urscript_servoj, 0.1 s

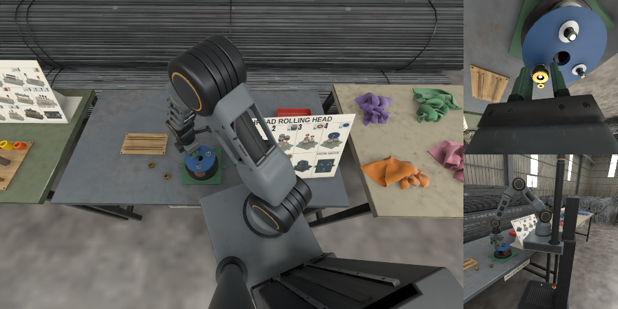R joints -27 35 119 1 26 96, 404 179 117, 0 0 -100, -94 -35 0, 34. Torso joints 572. Base. Head -20 63. Camera 0 145 800, 43 -16 -89, -34 -94 0
servoj([-0.4764, 0.6089, 2.0813, 0.0147, 0.4529, 1.6800])
rq_move(164)
set_torso([0.572])
set_base([0.000, 0.000, 0.0000])
set_head([-0.3510, 1.0948])

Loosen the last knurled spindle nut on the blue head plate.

servoj([-0.4795, 0.6110, 2.0771, 0.0035, 0.4602, 2.0073])
rq_move(255)
set_base([0.000, 0.000, -0.0002])
set_head([-0.3496, 1.0921])
